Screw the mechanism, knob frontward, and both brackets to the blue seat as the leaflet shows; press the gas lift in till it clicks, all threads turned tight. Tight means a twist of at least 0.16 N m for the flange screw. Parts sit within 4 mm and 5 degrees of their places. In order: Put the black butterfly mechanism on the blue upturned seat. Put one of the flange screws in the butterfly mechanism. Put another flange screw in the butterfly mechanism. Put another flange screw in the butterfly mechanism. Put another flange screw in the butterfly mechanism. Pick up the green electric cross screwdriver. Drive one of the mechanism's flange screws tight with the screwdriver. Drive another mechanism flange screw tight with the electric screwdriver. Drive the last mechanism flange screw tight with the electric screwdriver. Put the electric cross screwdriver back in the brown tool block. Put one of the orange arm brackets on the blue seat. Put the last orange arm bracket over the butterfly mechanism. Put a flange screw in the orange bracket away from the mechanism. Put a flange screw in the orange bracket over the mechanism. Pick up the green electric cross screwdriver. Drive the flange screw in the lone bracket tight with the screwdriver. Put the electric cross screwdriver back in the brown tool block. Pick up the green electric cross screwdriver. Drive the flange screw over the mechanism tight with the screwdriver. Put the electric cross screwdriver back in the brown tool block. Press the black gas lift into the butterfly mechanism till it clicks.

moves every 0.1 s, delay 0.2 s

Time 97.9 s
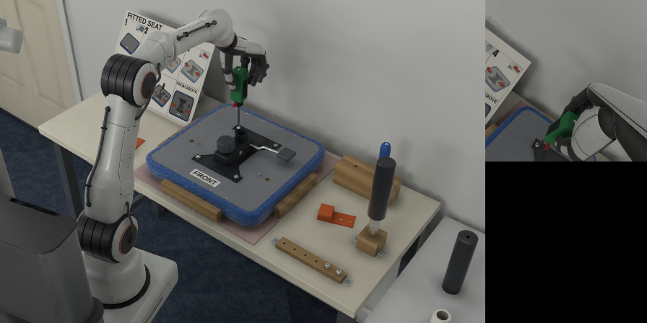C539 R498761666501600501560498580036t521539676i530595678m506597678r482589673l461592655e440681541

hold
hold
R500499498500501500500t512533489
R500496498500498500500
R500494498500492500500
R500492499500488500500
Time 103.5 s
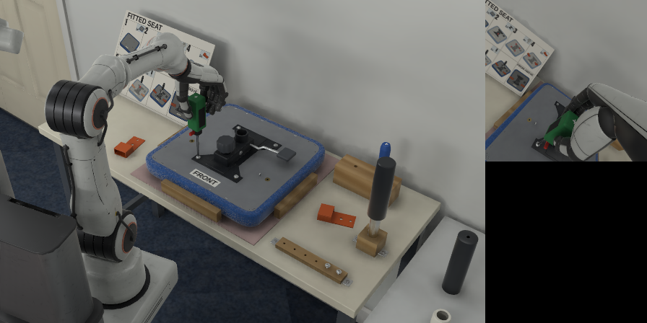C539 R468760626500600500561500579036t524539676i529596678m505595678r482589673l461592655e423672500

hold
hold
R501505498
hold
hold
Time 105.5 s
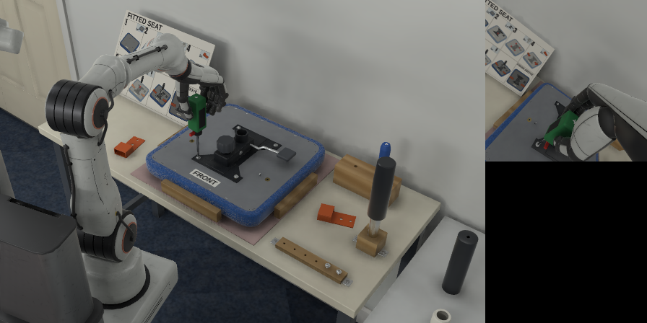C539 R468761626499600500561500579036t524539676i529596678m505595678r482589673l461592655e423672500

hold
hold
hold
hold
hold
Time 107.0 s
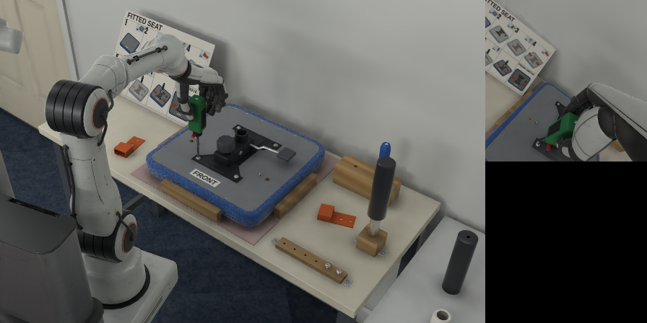C539 R468761626500600500560500580036t515538676i531592678m506598678r482589673l461592655e423672500

hold
Rt519535489
Rt520535488i498484495
hold
Rt521536488
hold
Rt522536488
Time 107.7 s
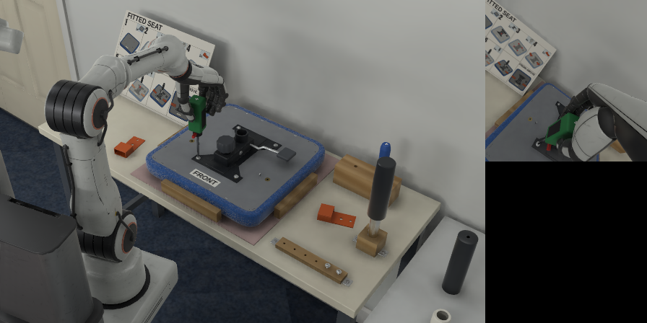C539 R468761626500600500559500581036t516538676i531592678m506598678r482589673l461592655e423672500

hold
R500499499499501500500
R500496499499497500500
R500495499500493500500
R500494499500491500500
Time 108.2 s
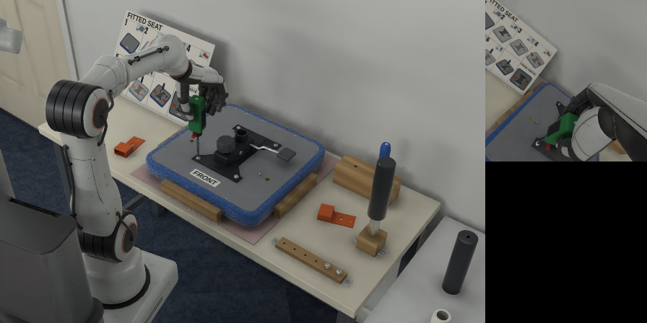C539 R468761626500600499554501584037t520537676i531593678m506597678r482589673l461592655e423672500

R500493499500489500500
R500493500501489500500
R501492500501492501500t514535488i498480494m499487495
R501492500500495501500
R501492500501496500500t497534488i499481494m501490496
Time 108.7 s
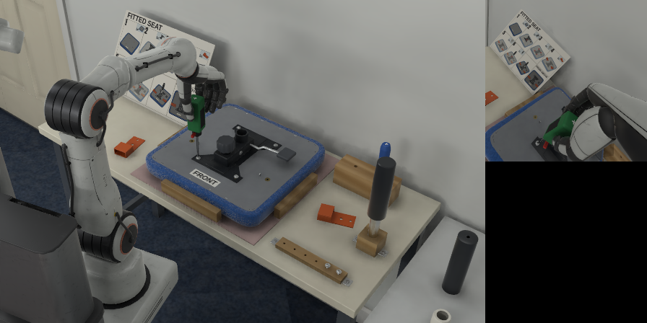C539 R468761626500600499534501594036t528538677i529595678m505594678r482589673l461592655e422672500

R500491499501497500500
R500491499500499500500
R500500498
Rt502533489
hold
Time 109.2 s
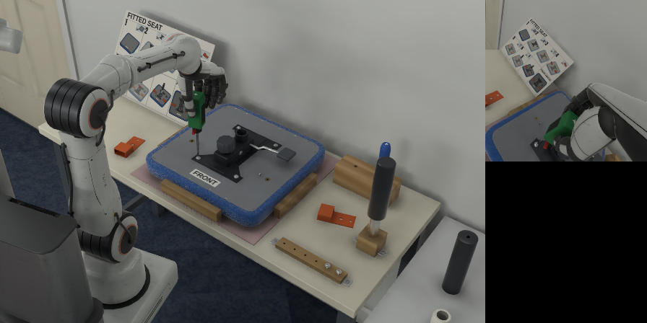C539 R468758627500600499530501595036t524539676i529596678m506596678r482589673l461592655e422672501

hold
hold
R500500498
hold
Rt503533489i500479494m500488496
hold
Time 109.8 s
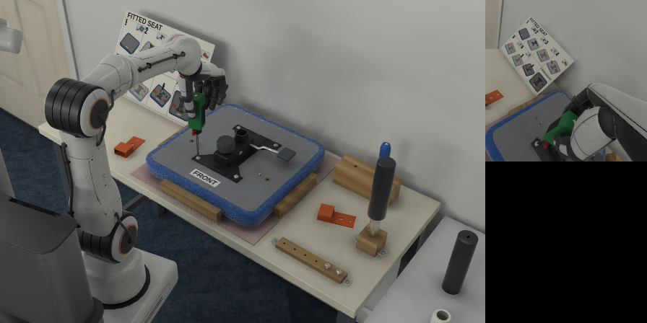C539 R468759626500600499530501595036t525539676i529596678m506596678r482589673l461592655e422672501

hold
R502489497
R506478494501502500500
R514467488501506500500t504533489
R521463481500509500500
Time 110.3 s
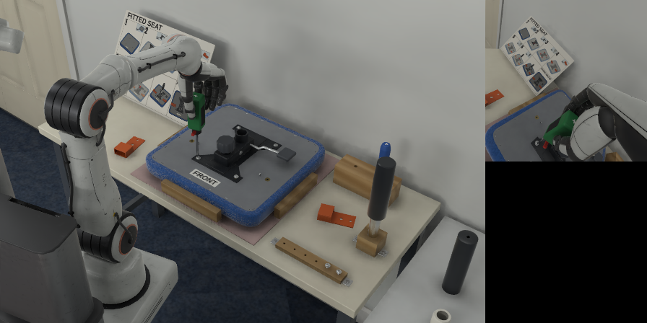C539 R469755625500600500531500595036t526539676i530596678m505596678r482589673l461592655e422672499

R529466474500511500500
R536476468500511499500
R539496466500511499500
R537514468500512499500
R532527473499511499500
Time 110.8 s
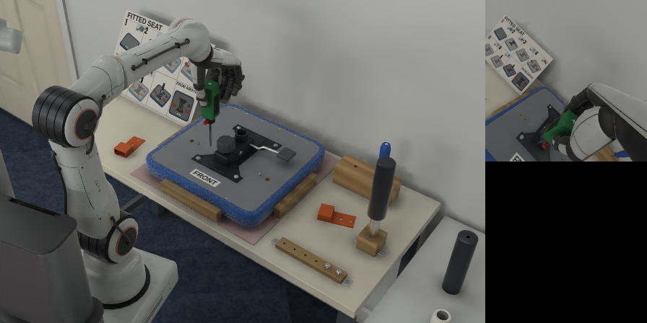C539 R486742612500600501549499587035t528539676i530596678m505595678r482589673l461592655e417672493

R525531479499509499500
R515529486499506499500
R507522493
R502511497500501499500
hold
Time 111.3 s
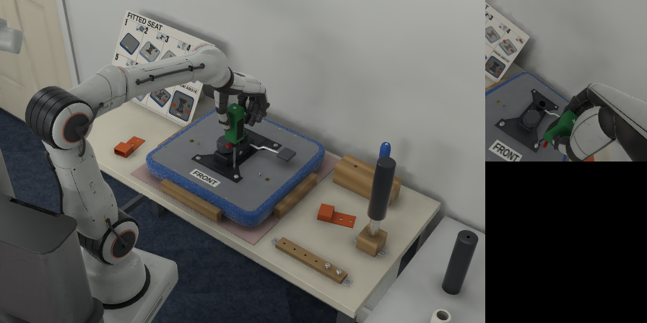C539 R497757603500600501561499580035t528539676i530596678m505595678r482589673l461592655e416672494

hold
hold
R500499500
hold
hold
R500498501
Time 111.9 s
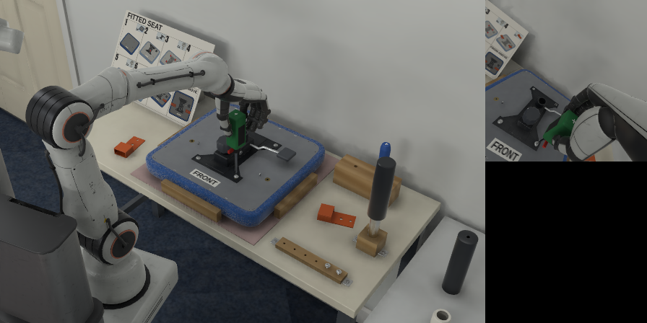C539 R497758602501600501561498579035t528539676i530596678m505595678r482589673l461592655e415672494

hold
hold
hold
R501501500499500500500t503533489i498479494
R501503501498500500500
R501505501
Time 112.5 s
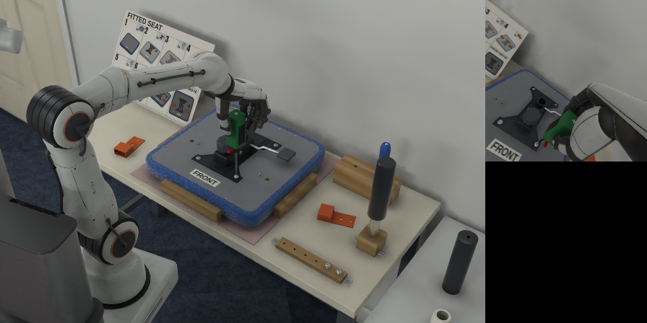C539 R498758603501600500561499579035t528539676i529596678m505594678r482589673l461592655e416672495

R500504500
R500504499
R500505499
hold
R499505499
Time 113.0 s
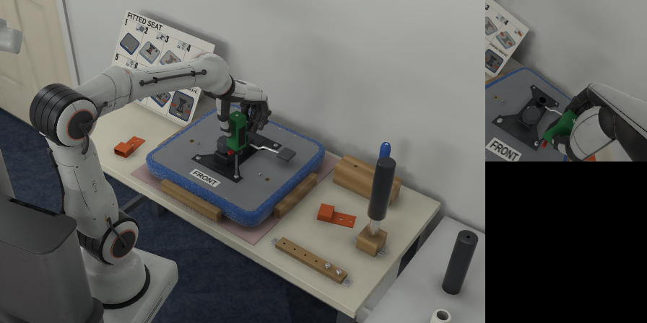C539 R498760603501600500561499579035t529539676i528596678m505594678r482589673l461592655e417672496

hold
hold
hold
R500506499
hold
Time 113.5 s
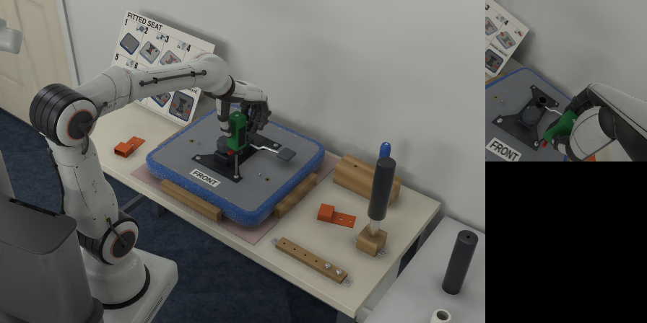C539 R498760603501600500561499579035t529539676i528596678m505594678r482589673l461592655e417672496

Rt500532489
hold
hold
hold
hold
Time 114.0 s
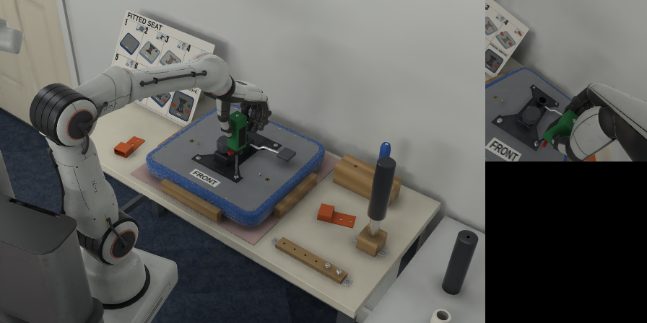C539 R498760603501600500561499579035t529539676i528596678m505594678r482589673l461592655e417672496

R499505499
hold
R499505499
hold
hold
